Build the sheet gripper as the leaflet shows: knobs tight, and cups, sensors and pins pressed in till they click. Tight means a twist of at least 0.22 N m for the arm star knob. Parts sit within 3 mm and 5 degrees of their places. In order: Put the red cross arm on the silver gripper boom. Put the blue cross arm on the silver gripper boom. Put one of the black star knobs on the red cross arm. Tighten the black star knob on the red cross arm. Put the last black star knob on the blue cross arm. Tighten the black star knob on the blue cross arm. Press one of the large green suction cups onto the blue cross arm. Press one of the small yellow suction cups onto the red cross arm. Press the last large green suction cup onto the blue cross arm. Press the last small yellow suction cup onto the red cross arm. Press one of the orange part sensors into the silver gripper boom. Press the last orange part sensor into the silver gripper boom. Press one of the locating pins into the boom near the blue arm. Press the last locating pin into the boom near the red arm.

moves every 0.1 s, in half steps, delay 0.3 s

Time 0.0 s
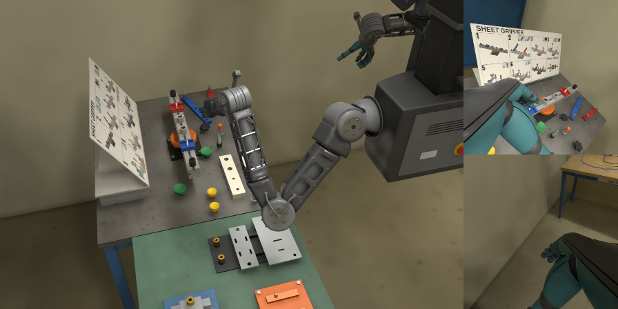C541 R611717636445579526578539548096t515488623i521606624m504606625r487607622e708669606 L488711550529563572595475483096t515512623i521394624m504394625r487393622e529748465

hold
R500494500 L500494500
R500480500e500482500 L500482500e500482500
R500466500e500466500 L500468500e502466500
R500464500e500460500 L500464500e504462499
R500478500e500474500 L500476500e502474500
R500490500 Le502488500
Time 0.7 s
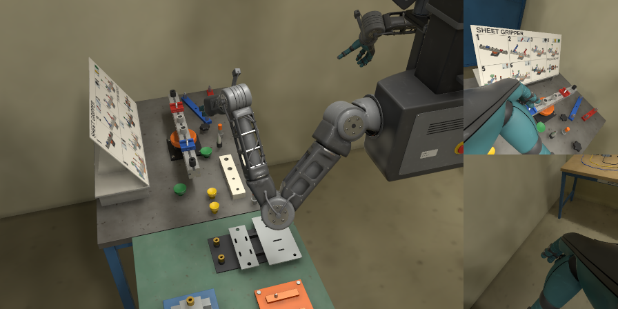C541 R611713636445579526578539549096t515488623i521606624m504606625r487607622e708666606 L488707550529563572595475483096t515512623i521394624m504394625r487393622e529745466

L500498500
hold
hold
hold
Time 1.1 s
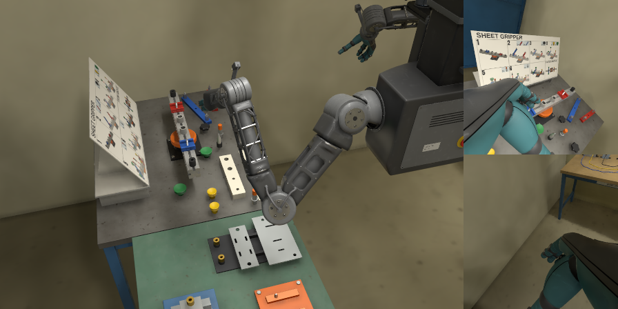C541 R611710636445579526578539548096t515488623i521606624m504606625r487607622e708662606 L488704550529563572595475483096t515512623i521394624m504394625r487393622e529741465

B500500502
B501500507
B503500514
B505500521
B506500527
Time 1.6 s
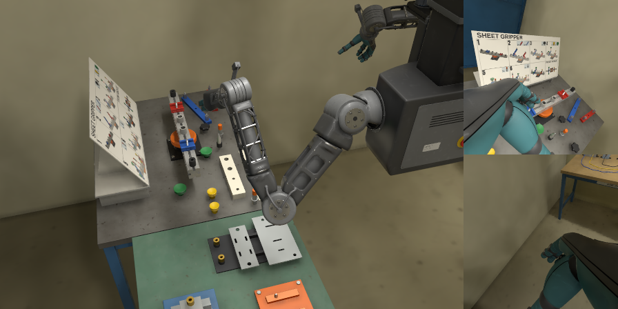C541 R610710636445579526578539549096t515488623i521606624m504606625r487607622e707662606 L488704549529563572595475484096t515512623i521394624m504394625r487393622e529741465

B507500533
B508500539
B510499545
B512498551
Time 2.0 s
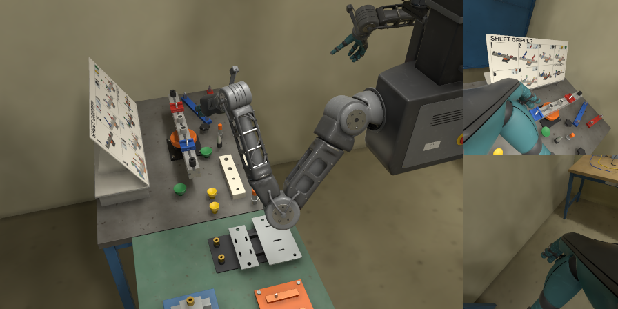C541 R600710635443579522574539555096t515488623i521606624m504606625r487607622e699662613 L484704540523563574596475491096t515512623i521394624m504394625r487393622e532741459

B514498556
B515498561
B516497565
B518495570
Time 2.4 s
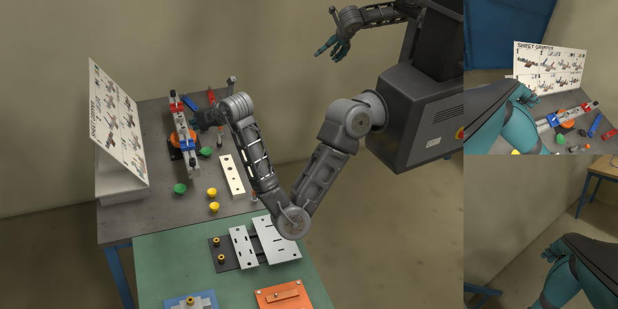C541 R581710633440579513566539565096t515488623i521606624m504606625r487607622e681662625 L480704522512563577597475504096t515512623i521394624m504394625r487393622e539741449

B519494574
B521492577
B521491580
B522489583
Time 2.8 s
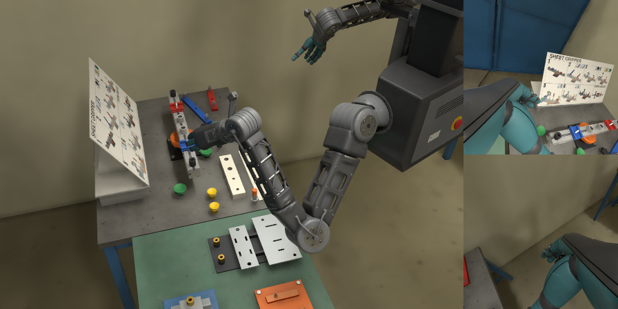C541 R556710627439579501552539576096t515488623i521606624m504606625r487607622e656662639 L479704498497563578594475524096t515512623i521394624m504394625r487393622e551741437

B522487586
B522485587
B522484588
B521482589
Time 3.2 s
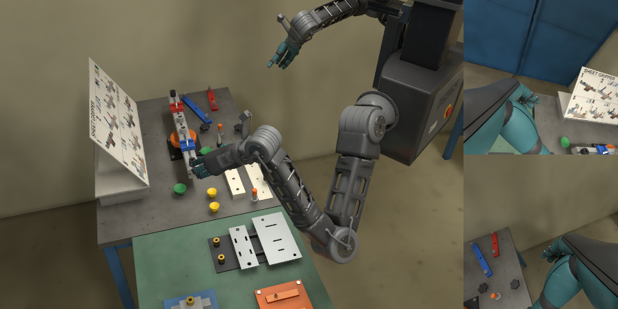C541 R529710614440579487532539586096t515488623i521606624m504606625r487607622e624662650 L485704470478563575586475545096t515512623i521394624m504394625r487393622e570741429

B519480590
B518479589
B517479588
B515478587
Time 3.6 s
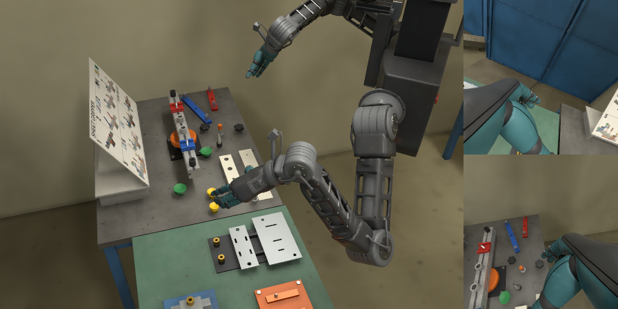C541 R508710596446579472509539592096t515488623i521606624m504606625r487607622e590662654 L502704446460562567571475566096t515512623i521394624m504394625r487393622e594741427

B513478586
B511478584
B509478582
B508479579
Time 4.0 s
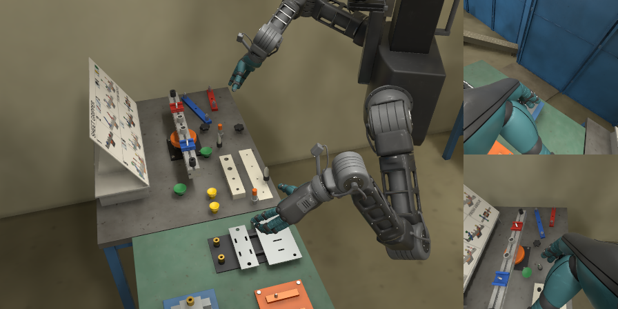C541 R494710574455579459486539591096t515488623i521606624m504606625r487607622e559662651 L526704427444563555553475581096t515512623i521394624m504394625r487393622e620741433

B506480575
B504482571
B503483567
B502485562
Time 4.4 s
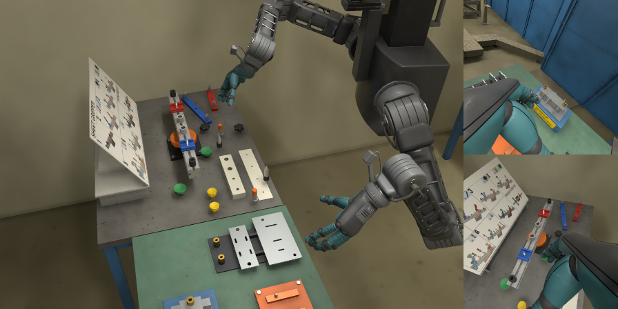C541 R490710552465579450465539585096t515488623i521606624m504606625r487607622e535662642 L554704416433562541533475591096t515512623i521394624m504394625r487393622e645741443

B501486557
B500488552
B500489547
B500491541
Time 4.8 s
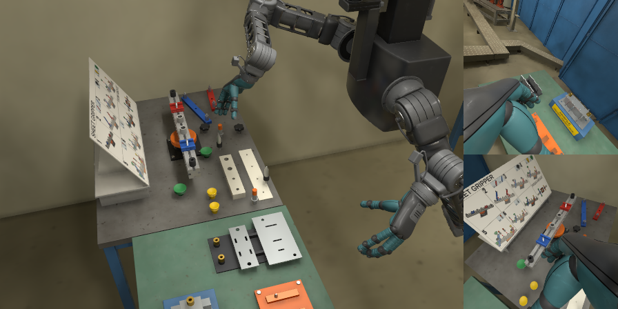C541 R492710534475579444450539578096t515488623i521606624m504606625r487607622e520662631 L580704412427563528515475596096t515512623i521394624m504394625r487393622e664741455

B500493535
B499494529
B499495523
B500497516
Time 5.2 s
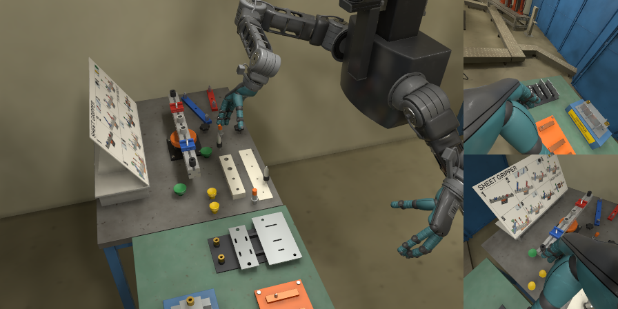C541 R495710522482579442441539571096t515488623i521606624m504606625r487607622e512662621 L598704412424563519504475597096t515512623i521394624m504394625r487393622e676741464

B500498510
hold
hold
hold
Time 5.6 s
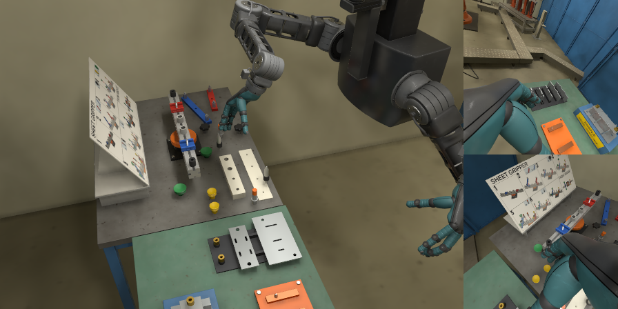C541 R497710516485579441437539568096t515488623i521606624m504606625r487607622e509662617 L606704412423563515498475597096t515512623i521394624m504394625r487393622e681741469

hold
hold
hold
hold
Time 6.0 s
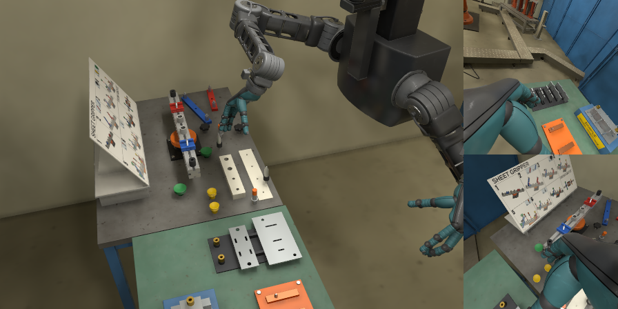C541 R498710516485579441437539567096t515488623i521606624m504606625r487607622e509662617 L606704412423563515498475597096t515512623i521394624m504394625r487393622e681741469

Ri501500500r500487501
Ri502500500m501500500r500460494
Ri502500500m502500500r502439468
Rr503449451
Rr503476453
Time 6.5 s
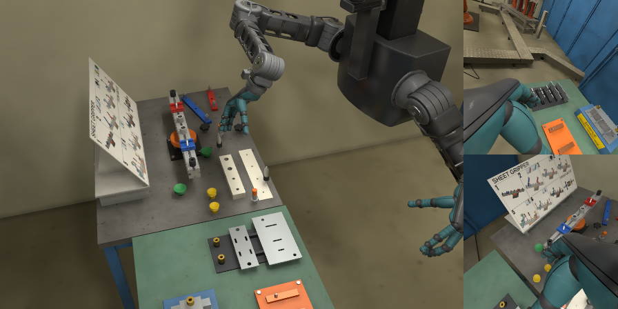C541 R498710516485579441437539567096t515488623i522605624m504606625r487598622e509662617 L606704412423563515498475597096t515512623i521394624m504394625r487393622e681741469

hold
hold
R492504494494498493500t500502501i501497501m500498500
R480512486489496486500t500512501i500485501m500488500
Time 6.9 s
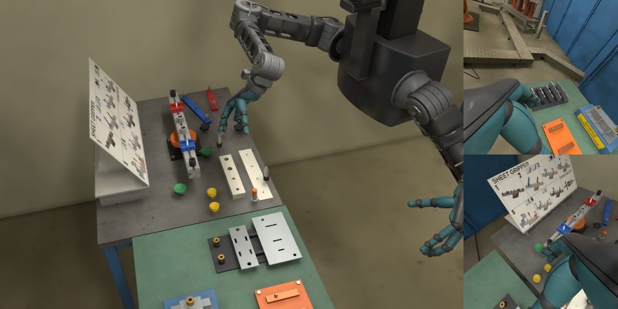C541 R498710516485579441437539568096t515488623i523606624m506606625r490540571e509662617 L606704412423563515498475597096t515512623i521394624m504394625r487393622e681741469

R465522484482494477500t500511501
R453528482475494471500t500513501i500489500m500488500
R442536489467498467500t500512500i500490500m500488500
R434540497463502466500t500512500i500489500m500488500
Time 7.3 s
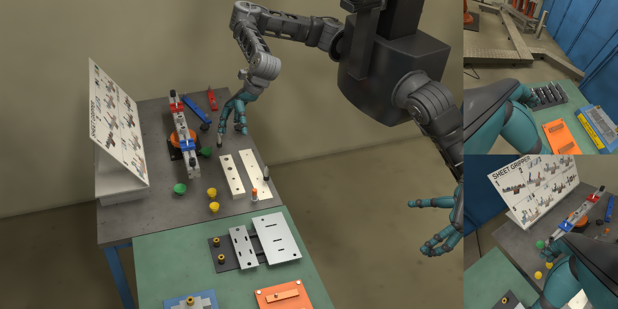C541 R495711514491577436439546564087t515495624i523595626m506599625r490540567e507666619 L606704412423563515498475597096t515512623i521394624m504394625r487393622e681741469

R428544509459508465500t500511500i500490500m500488500
R425544520457514465500t500505500i500499500m500497500r500500499
R425542532457520467500t501519498i500493499m500492498r500500497
R427538540458524469500t500501500i500498500m500498500r500500499
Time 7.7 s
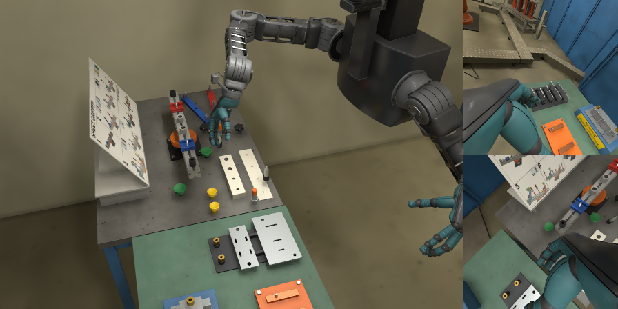C541 R484718511509560421453573550058t515510625i523582626m506584625r490540567e506679628 L606704412423563515498475597096t515512623i521394624m504394625r487393622e681741469

R431534545458528469500t501515497i500490498m500490498r500500499
R431528549458530469500t499493500i500502500m501501501r500500502
R437522554458532469500r500500501
R438518558458534469500t499491501
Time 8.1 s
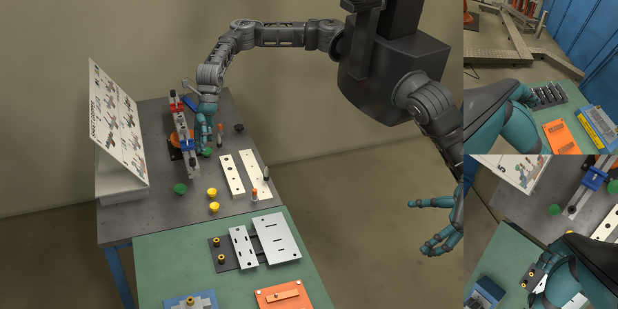C541 R469725517507531405479593529041t516520624i523576625m506577625r490540565e508692640 L606704412423563515498475597096t515512623i521394624m504394625r487393622e681741469

R439514564458536469500m500502500
R440508568458538469500
R442504575457540467500
R441500580457540465500
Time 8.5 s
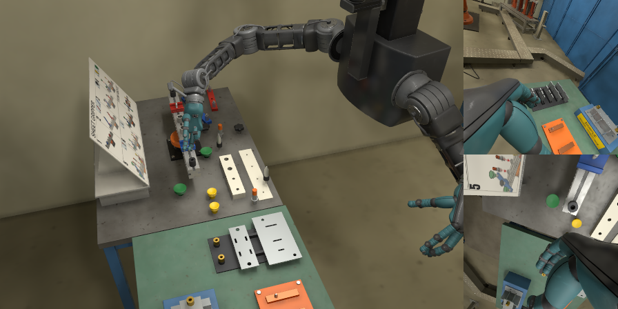C541 R454729528488502401506600502047t515516624i523578625m507578625r490540566e513701651 L606704412423563515498475597096t515512623i521394624m504394625r487393622e681741469

R442498586455540467500
R445494587455540467500
R449494590455538467500
R452492592455538467500
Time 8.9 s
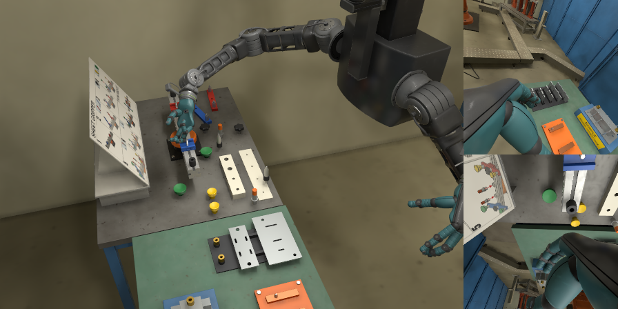C541 R441728544458480412526591467048t515515624i523578625m507578625r490540566e519708660 L606704412423563515498475597096t515512623i521394624m504394625r487393622e681741469

R455492597455538467500
R456492601453538468500
R457496607451536468500
R461500612451538468500
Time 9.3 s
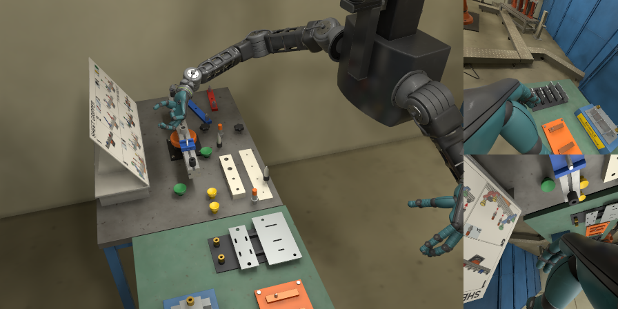C541 R428727564430469436531568433048t515515624i523578625m507578625r490540566e527714668 L606704412423563515498475597096t515512623i521394624m504394625r487393622e681741469

R466502615451538468500
R468506618451538468500
R473512621449538469500
R478516624449538469500
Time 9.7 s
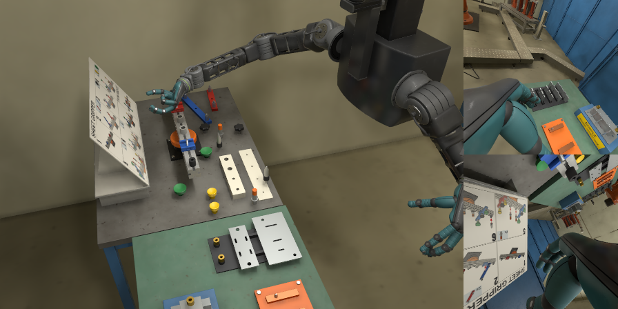C541 R419726588409473468522534408048t515515624i523578625m507578625r490540566e535721673 L606704412423563515498475597096t515512623i521394624m504394625r487393622e681741469

R485524627449538469500
R490528630451538466500
R497536628451540466500
R505542626451540466500
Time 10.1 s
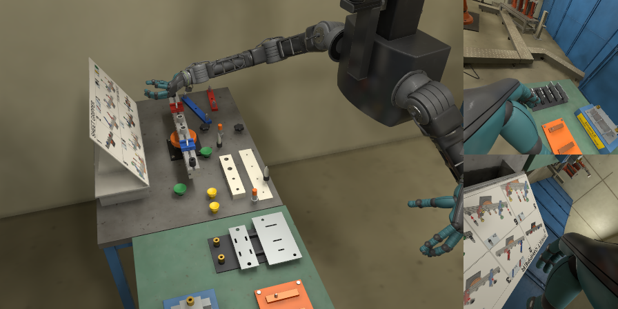C541 R413730615400491501499496400048t515515624i523578625m507578625r490540566e544728676 L606704412423563515498475597096t515512623i521394624m504394625r487393622e681741469

R512550620453538468500
R519552617455536467500
R527558613457536465500
R535564611457536465500e537512508
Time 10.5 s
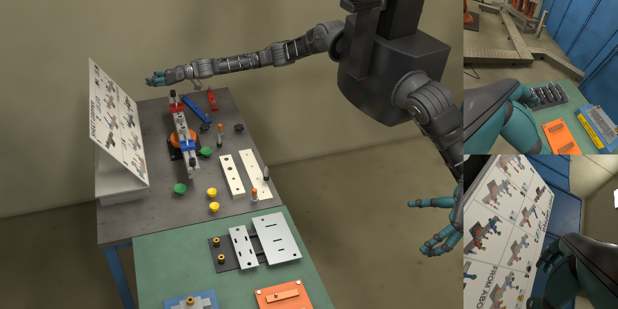C541 R413739643406521527467466412048t515515624i523578625m507578625r490540566e553733678 L606704412423563515498475597096t515512623i521394624m504394625r487393622e681741469

R543568603461534464500
R551570595462532462500
R562570588462532460500
R571572584461530458500
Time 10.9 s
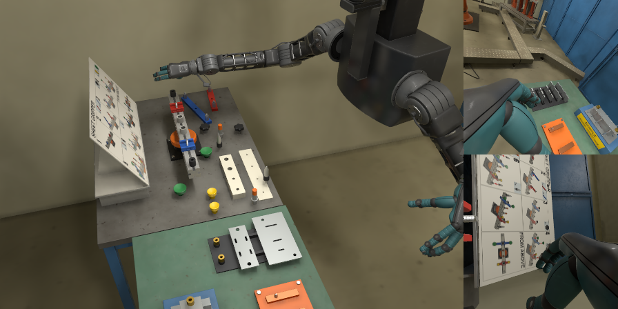C541 R420753668424553537438454437048t515515624i523578625m507578625r490540566e561734680 L606704412423563515498475597096t515512623i521394624m504394625r487393622e681741469

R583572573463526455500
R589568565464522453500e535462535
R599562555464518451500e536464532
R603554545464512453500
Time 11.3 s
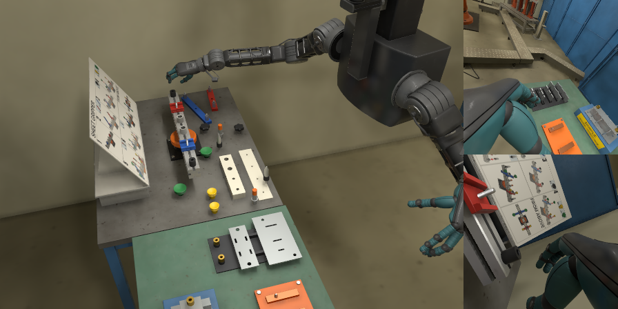C541 R435769686452581532414463465048t515515624i523578625m507578625r490540566e569729687 L606704412423563515498475597096t515512623i521394624m504394625r487393622e681741469

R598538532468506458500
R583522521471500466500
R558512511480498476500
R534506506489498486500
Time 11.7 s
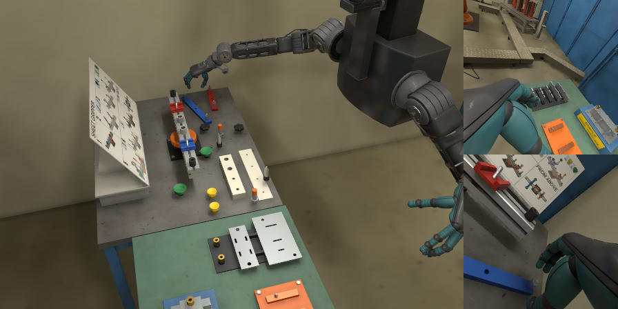C541 R457782696485598513402487482048t515515624i523578625m506578625r490540566e576723693 L606704412423563515498475597096t515512623i521394624m504394625r487393622e681741469

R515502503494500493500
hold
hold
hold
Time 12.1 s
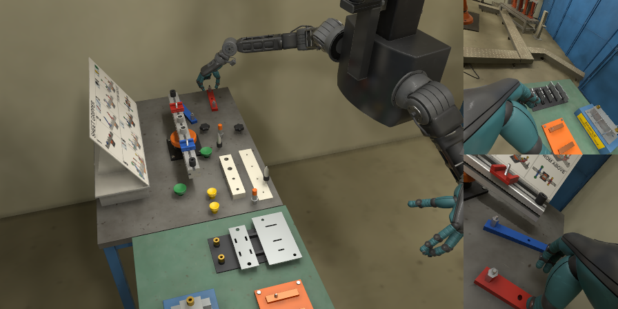C541 R468784698500600500402500482048t515515624i523578625m506578625r490540566e579722694 L606704412423563515498475597096t515512623i521394624m504394625r487393622e681741469

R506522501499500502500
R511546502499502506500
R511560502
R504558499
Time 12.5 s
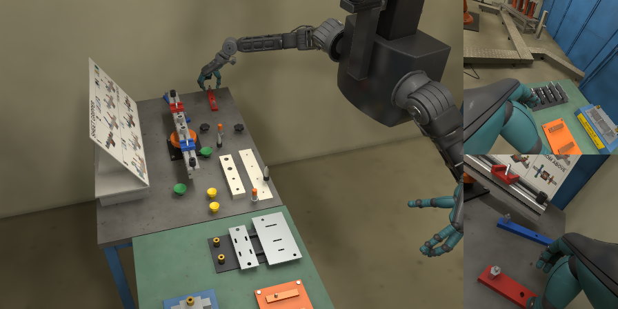C541 R469785698500600500402500482048t515515624i523578625m506578625r490540566e580722693 L606704412423563515498475597096t515512623i521394624m504394625r487393622e681741469

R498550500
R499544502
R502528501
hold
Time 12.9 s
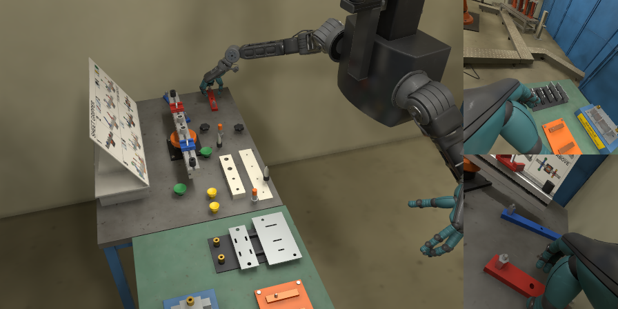C541 R470796698498600499402498483048t515515624i523578625m506578625r490540566e580727691 L606704412423563515498475597096t515512623i521394624m504394625r487393622e681741469

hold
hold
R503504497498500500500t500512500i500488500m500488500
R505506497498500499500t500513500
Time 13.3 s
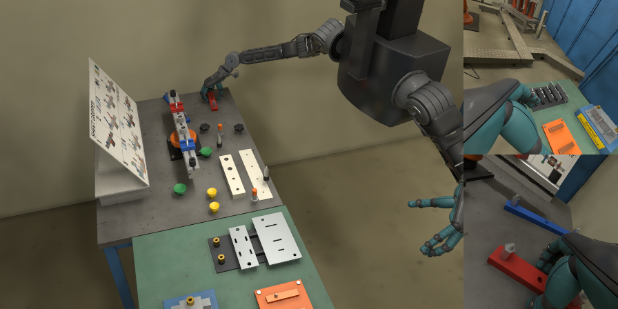C541 R470801698498600499402497483048t515515624i523578625m506578625r490540566e579729690 L606704412423563515498475597096t515512623i521394624m504394625r487393622e681741469

Rt500512500i500488500m500488500
R502502500t501501500i500499500m500499500
Rt502513496i499495498m499495497r500501498
Rt503528489i498488495m499488494r500500497
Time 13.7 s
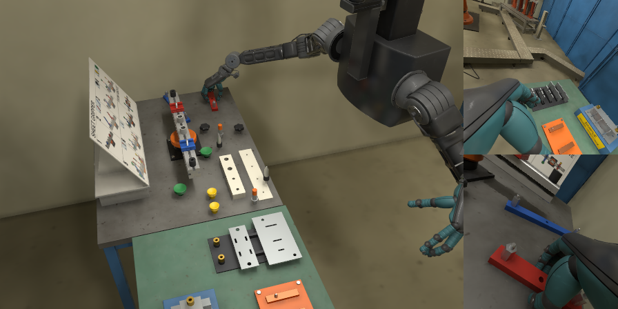C541 R471802698498600498402498483028t515525624i523568625m507569625r490540566e579729690 L606704412423563515498475597096t515512623i521394624m504394625r487393622e681741469

Rt504536484i498482494m499483492r500500497
Ri498482494r500500497
Rt504536484i498479493m499480492r500500497
R498496500r500500497
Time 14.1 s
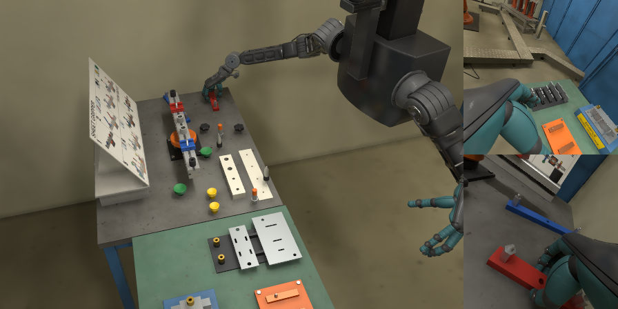C541 R471802698498600498402498483024t515528623i523567625m506568624r490540564e579729689 L606704412423563515498475597096t515512623i521394624m504394625r487393622e681741469

R496478501500500502500r500500497
R492456502502504501500r500501497
R488436495502516501500
R484430485500526502500e512474516
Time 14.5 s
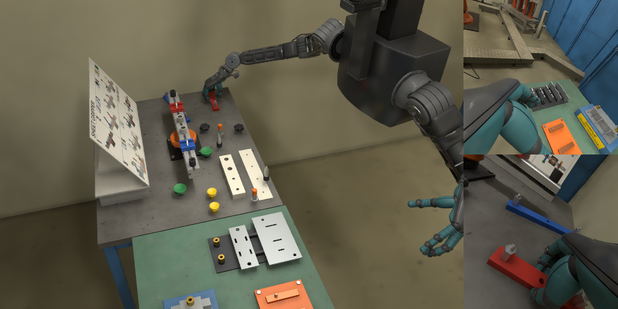C541 R471802698498600498402498483024t515528624i523567625m505567625r490540560e580729690 L606704412423563515498475597096t515512623i521394624m504394625r487393622e681741469

R484440477500528500500r500501498
R485458479500524500500
R489476486500514500500
hold
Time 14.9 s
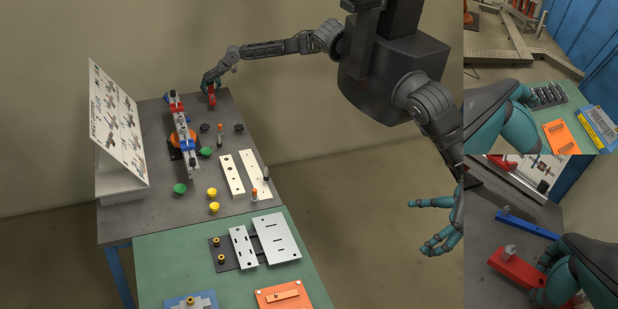C541 R469789696497600500400497495024t515528624i523567625m505567625r490541557e582724693 L606704412423563515498475597096t515512623i521394624m504394625r487393622e681741469

hold
hold
R490482486500508500500
R479462470500518500500
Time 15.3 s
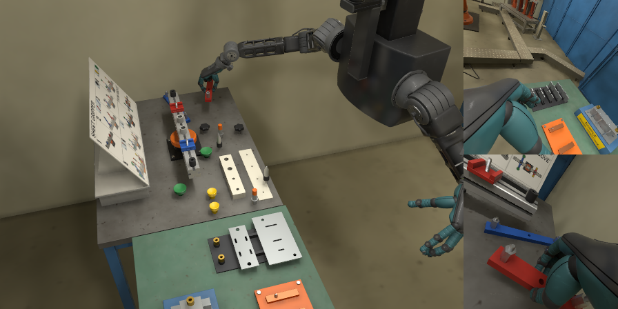C541 R467785694497600500400497504024t515528624i523567625m505567625r490542556e581724692 L606704412423563515498475597096t515512623i521394624m504394625r487393622e681741469

R464444451500532500500
R455436439500546498500
R444434429500558500500
R440438428500564500500
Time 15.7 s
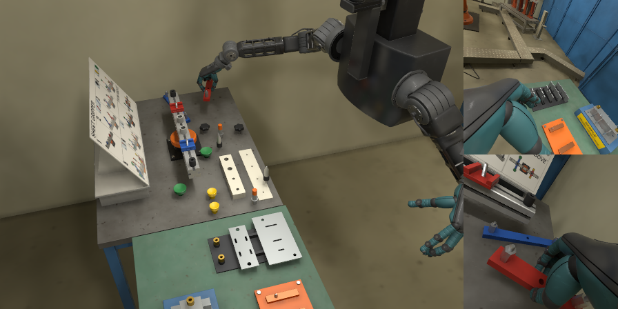C541 R464781690497600500401497513024t515528624i523567625m505567625r490542556e578725692 L606704412423563515498475597096t515512623i521394624m504394625r487393622e681741469

R444446435500560500500e399476481
R455452447500554500500e405468479
R462458453500550500500
R465464447500548500500
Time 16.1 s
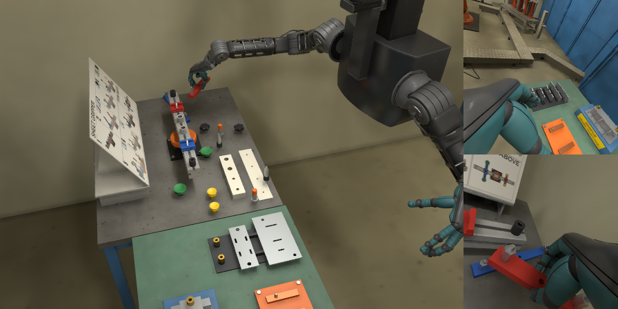C541 R453768675498600501414498551024t515528624i523567625m505567625r490542556e560723688 L606704412424563515498475597096t515512623i521394624m504394625r487393622e681741469

R467472438500548500500e417510437
R465478430500548500500
R458490419498550500500
R452500411498548500500
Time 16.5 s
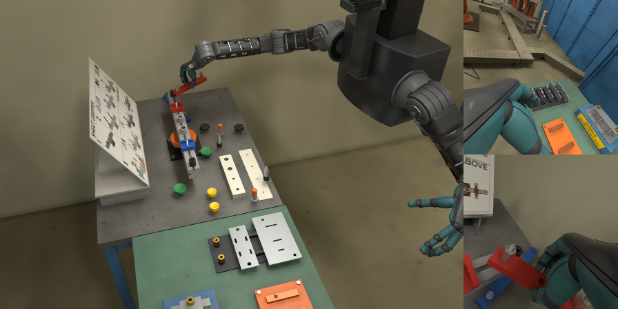C541 R445760664499600502438498578024t515528624i523567625m505567625r490542556e543722679 L606704412424563515498475597096t515512623i521394624m504394625r487393622e681741469

R456508420500538500500t503537483r499501500
R468510442500526500500
R485508473
R496502491500504500500
